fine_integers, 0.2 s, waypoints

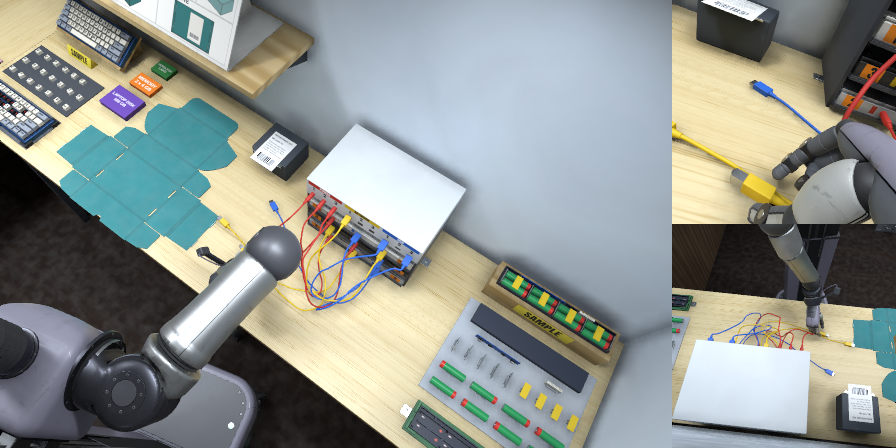R 454 -92 26, 24 42 -88, 87 -50 0, 14, tips 12 20 105, 13 58 105, 6 37 62, -9 34 56. Base. Camera 81 -424 1130, 44 12 -89, 36 -93 5
45431,-9232,2587,-24455,-14123,-6191,1418,1233,2045,10462,1279,5757,10516,555,3689,6231,-858,3401,5556,0,0,0

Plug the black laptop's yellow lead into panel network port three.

45374,-9002,1763,-24458,-14109,-6210,1395,1242,2044,10450,1266,5758,10496,552,3688,6239,-875,3406,5516,-2,1,0
